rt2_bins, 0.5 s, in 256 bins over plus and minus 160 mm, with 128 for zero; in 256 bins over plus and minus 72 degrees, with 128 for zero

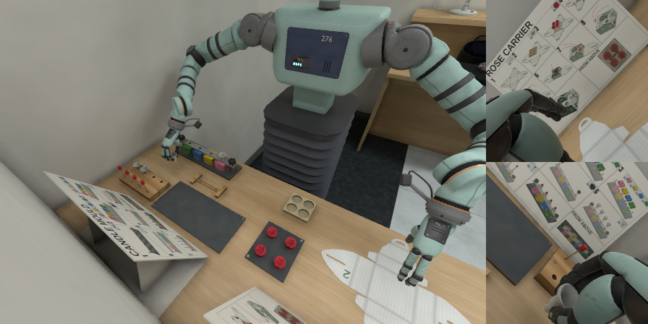R 424 -382 894, 4 -1 -100, 100 -4 4, 12, tips 12 28 103, 20 52 104, 5 53 104. L 449 400 982, 0 0 -100, -100 0 0, 81, tips 13 10 103, 18 -89 104, 3 -89 105. Base. Camera 813 236 1467, -60 -43 -67, -56 83 -3

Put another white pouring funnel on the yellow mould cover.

0 55 173 131 127 125 129 255 128 128 128 128 128 128 128 128 128 128 128 128 128 128 128 0 128 128 128 128 128 128 128 128 128 128 128 128
